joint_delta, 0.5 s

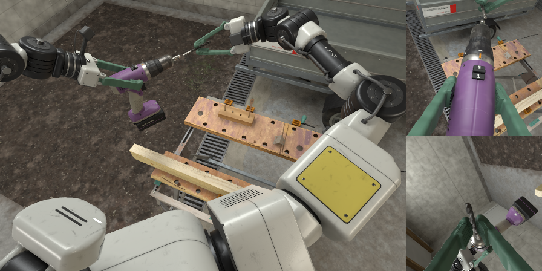R joints -29 113 66 81 -23 53 13, 703 -389 449, 42 84 -33, -47 -11 -88, 6. L joints 137 8 -79 73 -57 19 -91, 656 -152 443, 14 -75 -65, -98 -19 1, 55. Torso joints 396. Camera 52 -193 948, 53 -15 -83, -35 -94 -6

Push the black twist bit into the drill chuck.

R451530517446547574509494 L501505504507501499503490
